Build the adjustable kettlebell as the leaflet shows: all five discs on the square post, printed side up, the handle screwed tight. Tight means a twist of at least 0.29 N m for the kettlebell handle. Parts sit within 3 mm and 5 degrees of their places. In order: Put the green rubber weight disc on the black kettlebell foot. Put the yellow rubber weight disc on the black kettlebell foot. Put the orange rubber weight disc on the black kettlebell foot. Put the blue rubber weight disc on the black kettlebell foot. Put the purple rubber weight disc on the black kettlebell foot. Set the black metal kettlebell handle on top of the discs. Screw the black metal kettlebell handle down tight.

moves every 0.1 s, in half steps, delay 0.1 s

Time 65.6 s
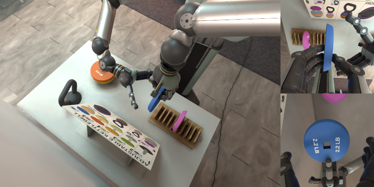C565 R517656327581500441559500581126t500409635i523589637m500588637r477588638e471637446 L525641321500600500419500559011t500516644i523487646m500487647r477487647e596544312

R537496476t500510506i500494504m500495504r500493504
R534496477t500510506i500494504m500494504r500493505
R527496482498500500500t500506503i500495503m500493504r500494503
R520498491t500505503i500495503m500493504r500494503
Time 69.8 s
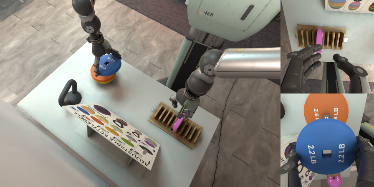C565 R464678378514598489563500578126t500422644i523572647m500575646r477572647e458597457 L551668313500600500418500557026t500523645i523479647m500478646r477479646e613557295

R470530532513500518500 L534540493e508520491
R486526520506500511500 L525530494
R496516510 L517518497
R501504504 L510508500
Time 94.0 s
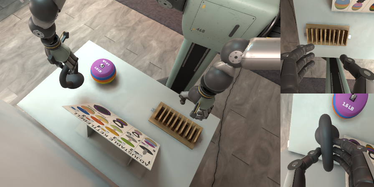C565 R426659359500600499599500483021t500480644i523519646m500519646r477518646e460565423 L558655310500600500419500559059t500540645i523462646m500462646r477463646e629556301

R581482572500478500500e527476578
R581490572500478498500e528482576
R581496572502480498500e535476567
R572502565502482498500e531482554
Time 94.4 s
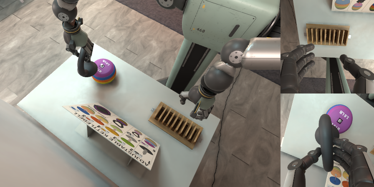C565 R443655373500600500600500500021t500480644i523519646m500519646r477518646e466560442 L559655310500600500419500559059t500540645i523462646m500462646r477463646e629556301

R560506553502486498500e521496544
R539506533500490500500e512502526
R520506515e504502511
R507500505e498502498
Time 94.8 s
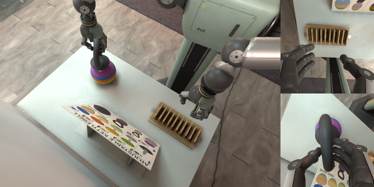C565 R455658384500600500599500511021t500480644i523519646m500519646r477518646e471559453 L559655310500600500419500559059t500540645i523462646m500462646r477463646e629557301

R506496503500500498500e499500496
hold
hold
hold
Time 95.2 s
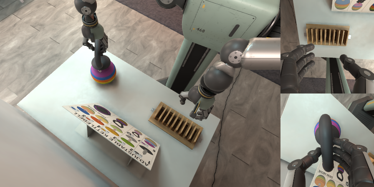C565 R456659385501600500599499511021t500480644i523519646m500519646r477518646e471559454 L558655310500600500419500559059t500540645i523462646m500462646r477463646e629557301

hold
R504496501
R504500499
R504504499
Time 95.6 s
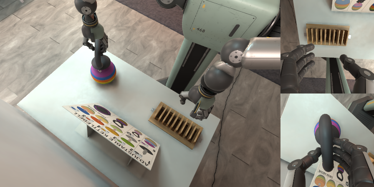C565 R456659385501600500599499511021t500480644i523519646m500519646r477518646e471559454 L558655310500600500419500559059t500540645i523462646m500462646r477463646e629556301

R505506497
R506510499
R506510499
R504510501
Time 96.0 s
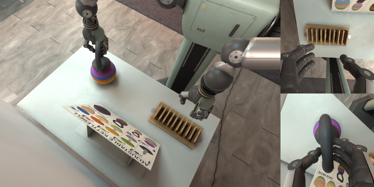C565 R456662384501600500599499511021t500480644i523519646m500519646r477518646e469561452 L558655310500600500419500559059t500540645i523462646m500462646r477463646e629556301

R504508501
R504506501
R504502501
R504498499
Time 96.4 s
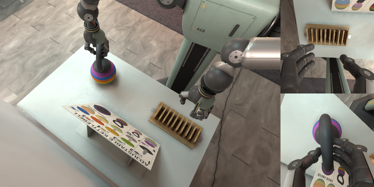C565 R456666384501600500599499511021t500480644i523519646m500519646r477518646e468563452 L558655310500600500419500559059t500540645i523462646m500462646r477463646e629556301

R507498497500504502500
R507498497500522502500
R507498497500546500500
R504498499498574500500
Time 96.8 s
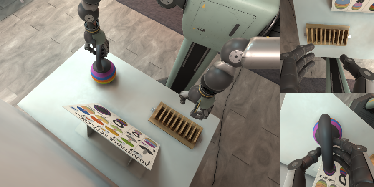C565 R456666384500600500600500504021t500480644i523519646m500518646r477518646e467563451 L558655310500600500419500559059t500540645i523462646m500462646r477463646e629557301

R504498499498596502500
R504498499500606502500
R504498499500606502500e490516498
R504498499500594502500e494508497
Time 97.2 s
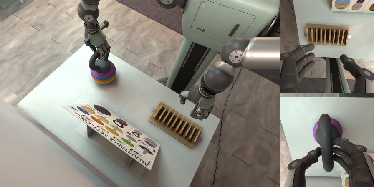C565 R456666384500600500582500442021t500480644i523519646m500518646r477518646e466567453 L559655310500600500419500559059t500540645i523462646m500462646r477463646e629557301

R506498499498578502500e506488491
R506498499498560500500e508484491
R506498499500544500500
R506498499500524500500
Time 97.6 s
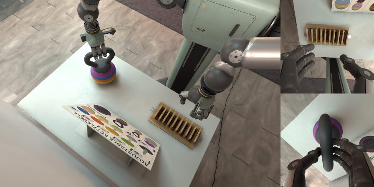C565 R456666384500600500535500406021t500480644i523518646m500518646r477518646e467565452 L558655310500600500419500559059t500540645i523462646m500462646r477463646e629557301

hold
hold
Rt500514494i500504500m500504500r500503500
Rt500474501i500516502m500516502r500516502
Rt500470502i500520503m500520503r500520503
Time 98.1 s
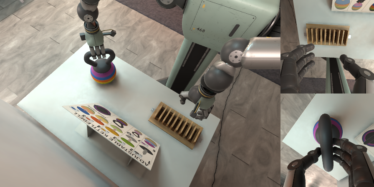C565 R456666384500600500525500403022t500480644i523519646m500519646r477519646e467565452 L558655310500600500419500559059t500540645i523462646m500462646r477463646e629557301

R506504499t500468501i500520502m500520502r500520502
Rt500481500i500521500m500521500r500521500
R502500502t500491502i500519499m500518499r500518499
Rt500495502i500516498m500516498r500516498
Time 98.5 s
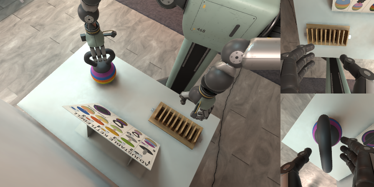C565 R456667384500600500526500403074t500450646i523542648m500542649r477542649e466566452 L559655310500600500419500559059t500540645i523462646m500462646r477463646e629557301

Rt500496502i500509498m500509498
Rt500494501i500504499
Rt500493500r500502499
Rt500492500
